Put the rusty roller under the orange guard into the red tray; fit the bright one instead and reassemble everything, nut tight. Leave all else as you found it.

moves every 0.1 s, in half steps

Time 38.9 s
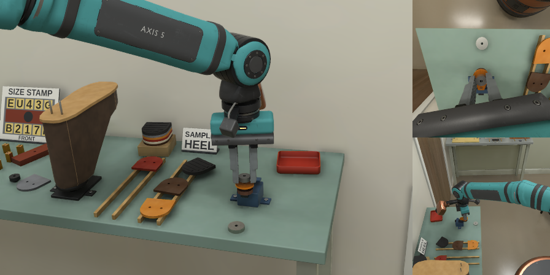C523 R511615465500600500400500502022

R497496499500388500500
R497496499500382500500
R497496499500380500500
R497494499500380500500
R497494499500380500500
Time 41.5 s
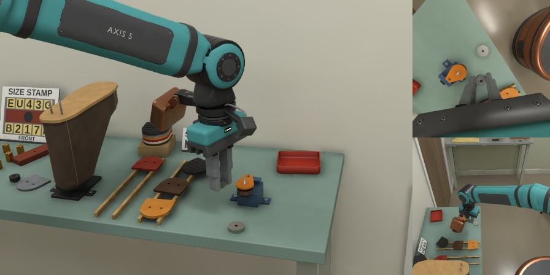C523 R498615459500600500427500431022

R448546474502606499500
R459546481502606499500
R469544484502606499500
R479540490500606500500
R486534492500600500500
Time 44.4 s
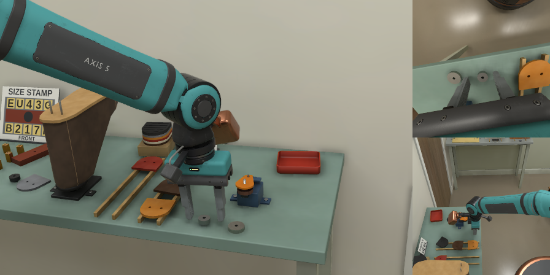C523 R492627456507600506404505528051

R534452505529510475500
R541450506532510478500
R546448509535508479500
R550450514536508483500
R550454516539508486500
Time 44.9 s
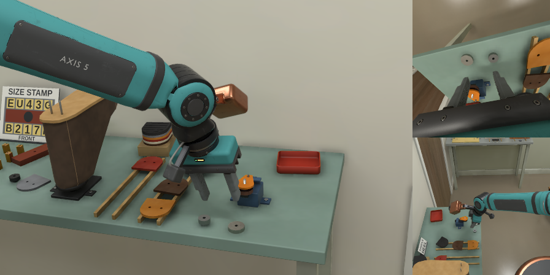C523 R500618458523593527407512536051

R548464521540506487500
R542476523542506491500
R535488526542504493500
R527498526544504497500
R520506527540504498500
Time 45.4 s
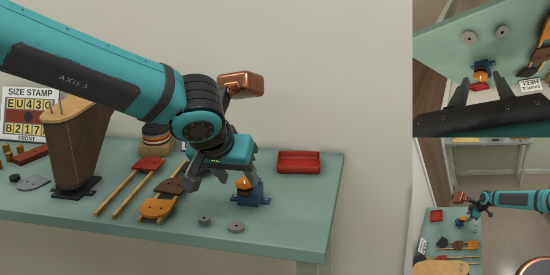C523 R509614463530580552410506542051

R517512524530502500500
R511512519517502500500
R506508511
hold
hold
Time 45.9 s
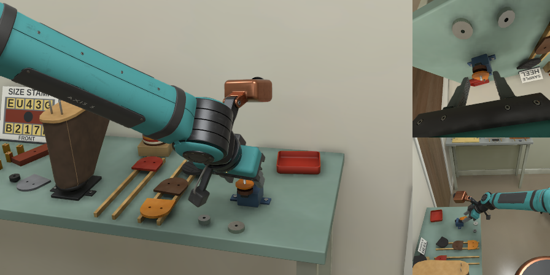C523 R511616467530572562410500544051

hold
R497496499500500500460
R499496498500500500460
R499496498500500500460
R499498498500500500490
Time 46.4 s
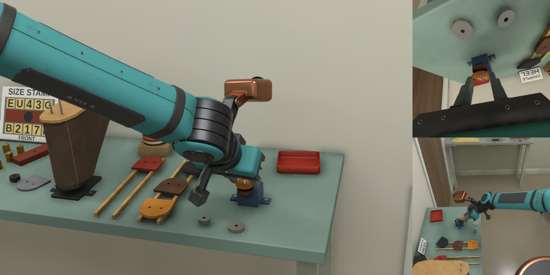C523 R512616467530572562410500544034

R497498499500500500490
R497498499500500500490
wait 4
R499490498
R497484499
R497472499
R499468496
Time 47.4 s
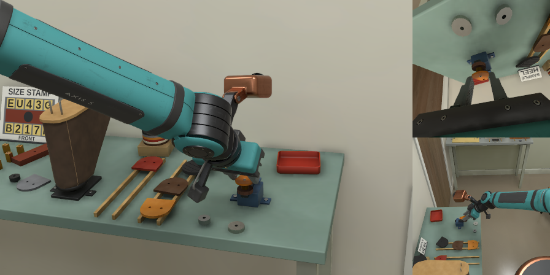C523 R511613467530572562410500544034

R510466488
R523474477
R546492462
R560518448
R562548448
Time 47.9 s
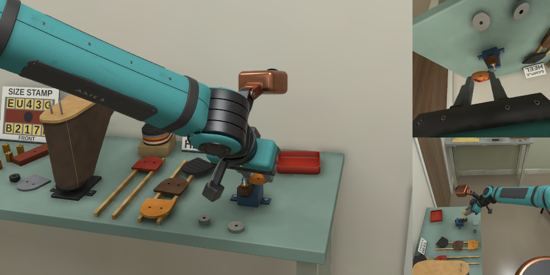C523 R519612461530572562410499544034

R553570453
R535576468
R520570480
R507546491
R501522496
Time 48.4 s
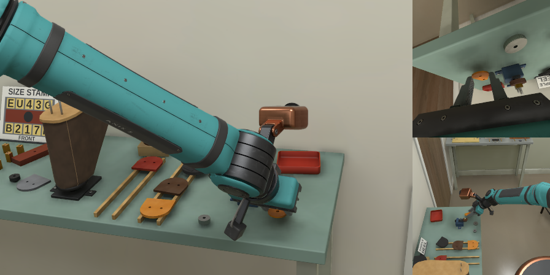C523 R525626455530572562410500544034

hold
hold
hold
R499506498
R499514498
R499520498
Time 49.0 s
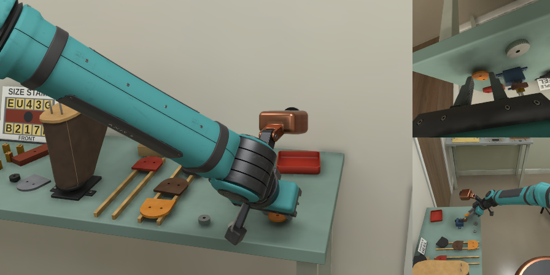C523 R525627455530573562410500544034

R497516499502500499500
R497510499
hold
hold
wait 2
R499498498500500500513
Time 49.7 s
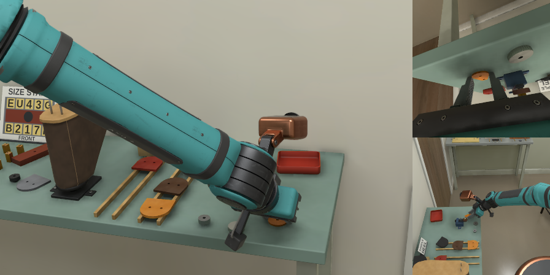C523 R525630455531572562410500544034

hold
hold
hold
R497496499
R497482499
R496462499500498500500
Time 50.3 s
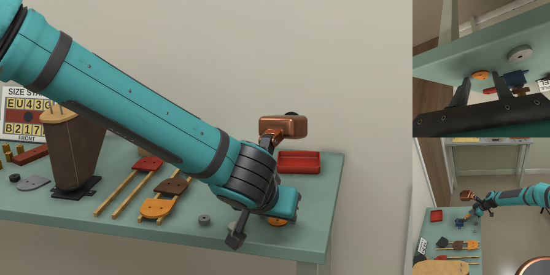C523 R525629455530572562410500544047

R489438500
R478422504498498501500
R459418511498498501500
R442422517
R435444526500498500500
